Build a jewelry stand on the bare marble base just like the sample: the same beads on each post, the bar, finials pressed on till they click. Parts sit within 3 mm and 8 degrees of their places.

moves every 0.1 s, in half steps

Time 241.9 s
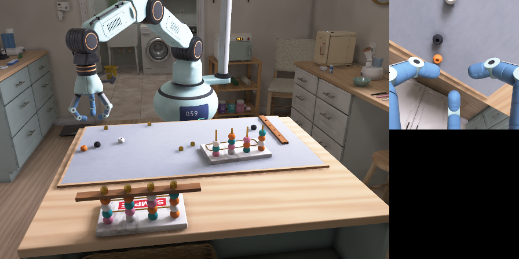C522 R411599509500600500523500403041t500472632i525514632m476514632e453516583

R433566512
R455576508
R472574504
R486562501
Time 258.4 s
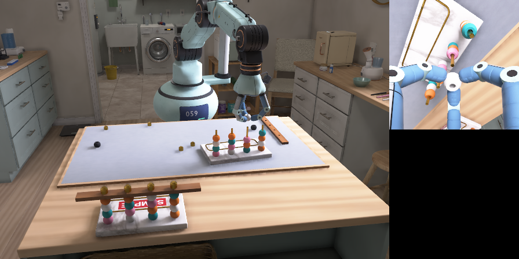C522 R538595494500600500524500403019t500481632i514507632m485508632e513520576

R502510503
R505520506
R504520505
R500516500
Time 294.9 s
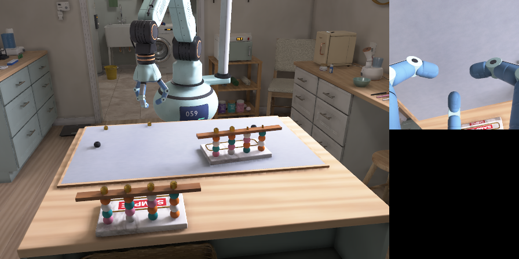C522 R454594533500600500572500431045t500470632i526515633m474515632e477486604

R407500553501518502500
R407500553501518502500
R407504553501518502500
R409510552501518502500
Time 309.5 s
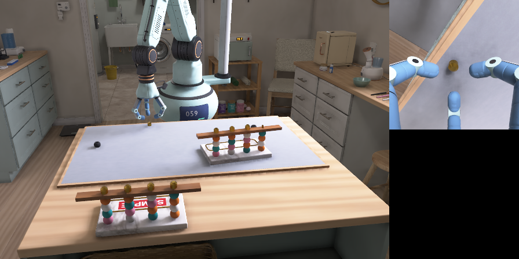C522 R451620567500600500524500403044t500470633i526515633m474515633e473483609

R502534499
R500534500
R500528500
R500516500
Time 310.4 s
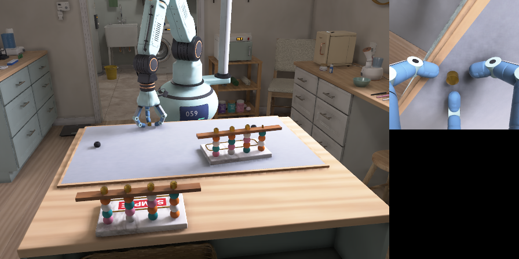C522 R451627567500600500524500403043t500470633i526514633m475515633e471487604

Rt500504500m504497500
Rt500505500i495498500m504497500
Ri496497500m505498500
Rt500504500i496497500m505498500
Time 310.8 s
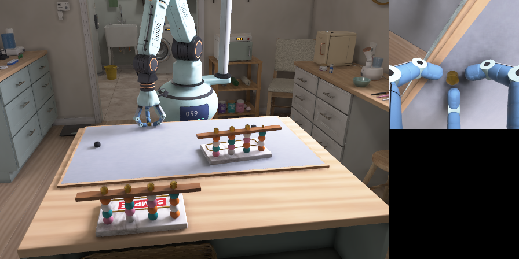C522 R451627567500600500524500403031t500476633i520512633m480511633e471487604

Rt500503500i496497500m505498500
Rt500503500i495498500m504497500
Rt500504500i495498500m504497500
Rt500504500i495498500m505497500
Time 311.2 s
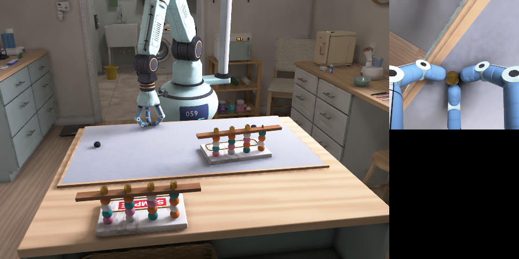C522 R451627567500600500524500403020t500480633i514509633m485508633e471487604

Rt500504500i496497500m505497500
Rt500504500i496497500m505497500
Rt500505500i495497500m501500500
Rt500504497i494496495m507496495
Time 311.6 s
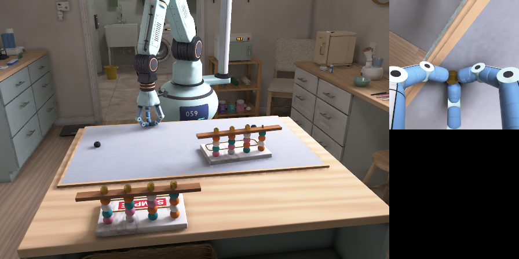C522 R451627567500600500524500403012t500483633i511507634m489506634e471487604

Rt500509493i487492488m514492488
Rt500511491i484490485m517490485
Rt500509494i488493490m513493490
hold
R502498499
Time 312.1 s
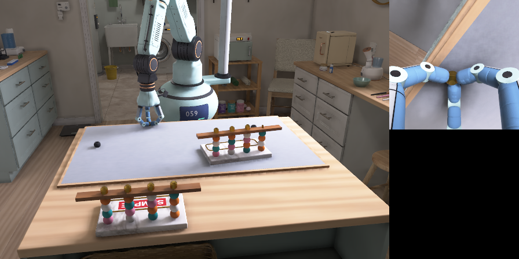C522 R451627567500600500524500403010t500484632i510506632m490506632e471487604

R506484498
R514468492
R533462477
R556464461
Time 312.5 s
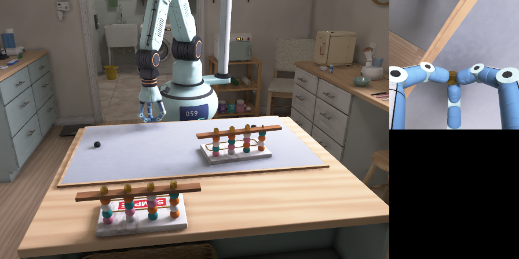C522 R455621565500600500524500403010t500484632i510506632m490506632e474485607

R576468448
R584474441502500499500t500509493i487492489m513492489
R587478439t500511492i486491487m515491487
R587480439t500512491i484491485m517490485
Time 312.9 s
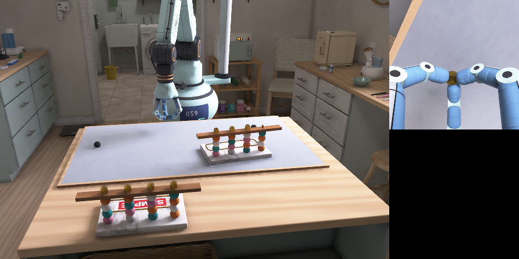C522 R472615553499600501524501403010t500484632i510506632m490506632e484484605

R590478439t500513491i483490485
R588478440
R588478438
R587478439
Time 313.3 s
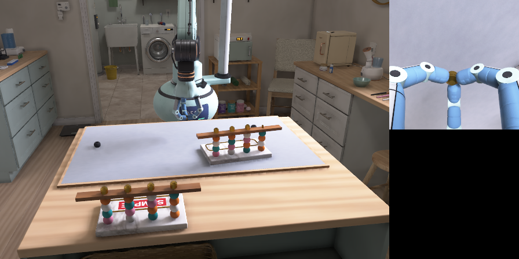C522 R492610539499600501524501403010t500484632i510506632m490506632e492487601

R587476439
R587478439
R587478439
R590478439
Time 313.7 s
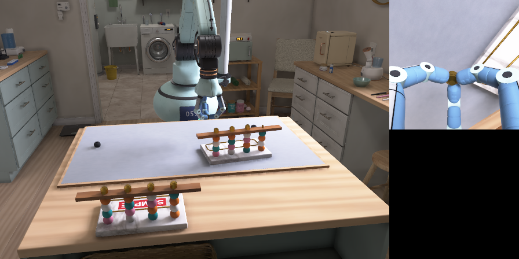C522 R511605526499600501524501403010t500484632i510506632m490506632e500492595

R590478439
R585478440
R587478439t500511492i485491487m516490486
R585478440t500513491i483490485m517489484
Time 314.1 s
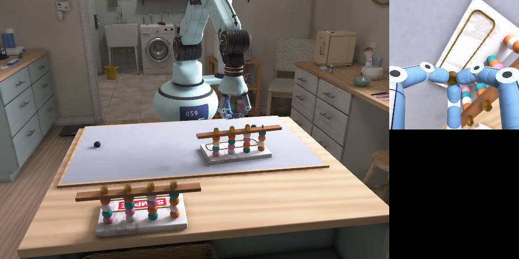C522 R530600512499600501524501403010t500484632i510506632m490506632e509502588

R585478440
R579480445499502498500
R565484453
R550488463499500498500
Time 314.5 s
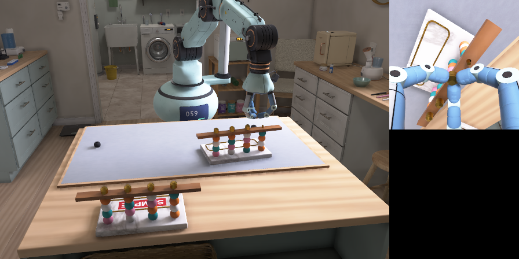C522 R547595500499600501523501403010t500484632i510506632m490506632e518517580

R528494480
R508498494
Rt500512492i485491487m516490486
Rt500509494i488493491m512492490
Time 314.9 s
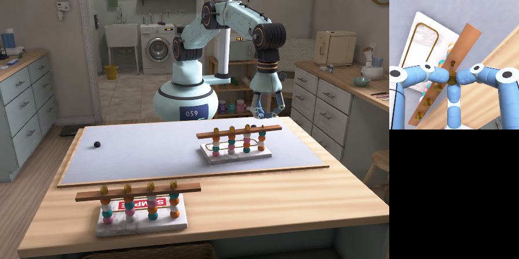C522 R551595498499600500523501403010t500484632i510506632m490506632e520521578

R500502500
R500512500
R501522502
R501524502
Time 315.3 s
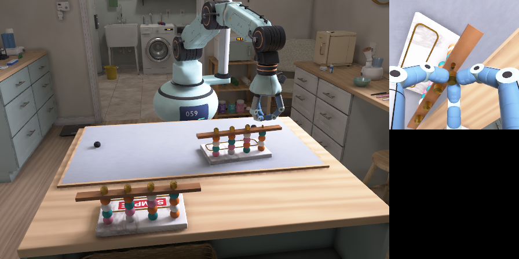C522 R551597498500600500523501403010t500484632i510506632m490506632e520522578

R500518500
R500512500
R500510500
R500510500
